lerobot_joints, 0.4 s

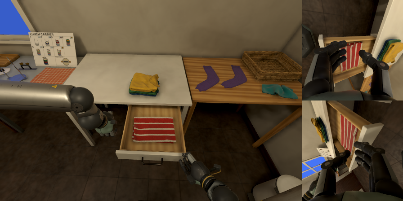R joints 50 55 -138 131 69 -37 -145, 371 -155 848, 75 34 -57, -52 -23 -82, 10, tips 0 -15 145, 23 12 146, 0 13 146, -23 13 147. L joints 98 48 -116 130 -65 -35 -13, 490 211 939, 45 1 -89, 89 1 45, 32, tips 0 25 145, 23 -23 146, 0 -24 147, -23 -23 147. Torso joints 782. Base. Head 2 47. Camera 133 2 1509, 68 2 -73, 3 -100 0
{"right_j1.pos": 50.0, "right_j2.pos": 54.8, "right_j3.pos": -138.1, "right_j4.pos": 130.8, "right_j5.pos": 69.1, "right_j6.pos": -36.6, "right_j7.pos": -145.2, "right_grip.pos": 8, "right_thumb_x.pos": 0.0, "right_thumb_y.pos": -14.6, "right_thumb_z.pos": 145.2, "right_index_x.pos": 23.0, "right_index_y.pos": 12.2, "right_index_z.pos": 146.5, "right_middle_x.pos": 0.0, "right_middle_y.pos": 13.1, "right_middle_z.pos": 146.4, "right_ring_x.pos": -23.0, "right_ring_y.pos": 12.7, "right_ring_z.pos": 147.1, "left_j1.pos": 98.2, "left_j2.pos": 48.2, "left_j3.pos": -116.1, "left_j4.pos": 129.5, "left_j5.pos": -65.2, "left_j6.pos": -34.6, "left_j7.pos": -13.0, "left_grip.pos": 25, "left_thumb_x.pos": 0.0, "left_thumb_y.pos": 25.3, "left_thumb_z.pos": 144.9, "left_index_x.pos": 23.0, "left_index_y.pos": -23.1, "left_index_z.pos": 146.2, "left_middle_x.pos": 0.0, "left_middle_y.pos": -23.9, "left_middle_z.pos": 146.9, "left_ring_x.pos": -23.0, "left_ring_y.pos": -23.4, "left_ring_z.pos": 146.6, "t1.pos": 782.3, "forward.pos": 0.0, "left.pos": 0.0, "turn_left.pos": 0.0, "pan.pos": 1.7, "tilt.pos": 46.9}

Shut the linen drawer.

{"right_j1.pos": 35.6, "right_j2.pos": 54.2, "right_j3.pos": -126.3, "right_j4.pos": 120.2, "right_j5.pos": 64.2, "right_j6.pos": -30.2, "right_j7.pos": -142.5, "right_grip.pos": 8, "right_thumb_x.pos": 0.0, "right_thumb_y.pos": -15.0, "right_thumb_z.pos": 145.0, "right_index_x.pos": 23.0, "right_index_y.pos": 12.1, "right_index_z.pos": 146.5, "right_middle_x.pos": 0.0, "right_middle_y.pos": 13.4, "right_middle_z.pos": 146.3, "right_ring_x.pos": -23.0, "right_ring_y.pos": 12.6, "right_ring_z.pos": 147.1, "left_j1.pos": 102.2, "left_j2.pos": 57.6, "left_j3.pos": -115.7, "left_j4.pos": 130.9, "left_j5.pos": -65.2, "left_j6.pos": -29.3, "left_j7.pos": -21.0, "left_grip.pos": 25, "left_thumb_x.pos": 0.0, "left_thumb_y.pos": 25.9, "left_thumb_z.pos": 144.6, "left_index_x.pos": 23.0, "left_index_y.pos": -23.4, "left_index_z.pos": 146.2, "left_middle_x.pos": 0.0, "left_middle_y.pos": -23.8, "left_middle_z.pos": 146.9, "left_ring_x.pos": -23.0, "left_ring_y.pos": -23.8, "left_ring_z.pos": 146.7, "t1.pos": 781.7, "forward.pos": 0.1, "left.pos": 0.1, "turn_left.pos": 0.0, "pan.pos": 1.7, "tilt.pos": 46.9}
